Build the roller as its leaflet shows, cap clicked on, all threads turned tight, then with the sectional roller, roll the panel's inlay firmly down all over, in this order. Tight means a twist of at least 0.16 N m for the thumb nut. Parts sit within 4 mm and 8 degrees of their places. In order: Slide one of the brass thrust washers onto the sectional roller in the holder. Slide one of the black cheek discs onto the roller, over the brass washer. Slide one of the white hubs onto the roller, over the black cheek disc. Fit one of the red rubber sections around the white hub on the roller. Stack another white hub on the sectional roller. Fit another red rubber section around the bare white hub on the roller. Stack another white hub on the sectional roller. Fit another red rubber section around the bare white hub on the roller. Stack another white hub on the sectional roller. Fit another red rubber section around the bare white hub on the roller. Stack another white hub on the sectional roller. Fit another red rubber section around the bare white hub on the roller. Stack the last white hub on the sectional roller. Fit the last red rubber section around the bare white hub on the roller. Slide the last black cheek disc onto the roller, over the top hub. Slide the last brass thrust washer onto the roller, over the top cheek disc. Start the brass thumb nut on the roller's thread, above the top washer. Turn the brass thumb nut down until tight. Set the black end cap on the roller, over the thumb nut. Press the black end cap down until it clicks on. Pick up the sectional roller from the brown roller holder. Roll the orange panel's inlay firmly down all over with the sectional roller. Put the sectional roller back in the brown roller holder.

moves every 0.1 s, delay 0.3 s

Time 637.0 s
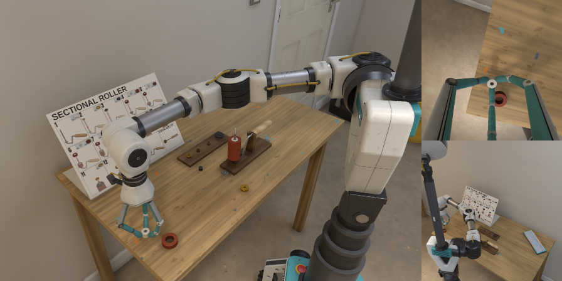C537 R458685392501600499582500557018t500486698i513508698m486508698e520605458

R539472546500496499500
R539473546500495499500
R539474545500495499500
R539474545501495499500
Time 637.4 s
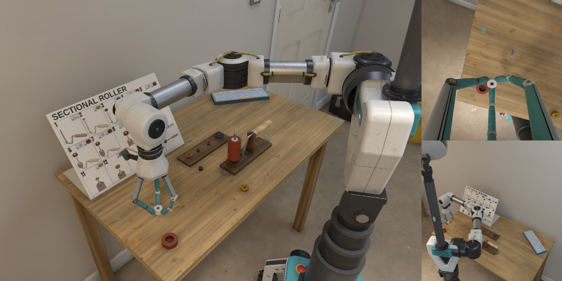C537 R469672405500600500581501559018t500486698i513508698m486508698e521599478

R538473545501496499500
R538474545501496499500
R539474545500496499500
R539473544500495499500
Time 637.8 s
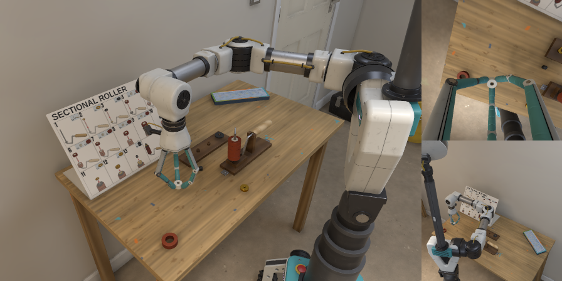C537 R480664419499600499577501563018t500486698i513508698m486508698e527595499

R539473544501495499500
R538473544501495499500
R538474545501495499500e538488541
R538474545501496500500
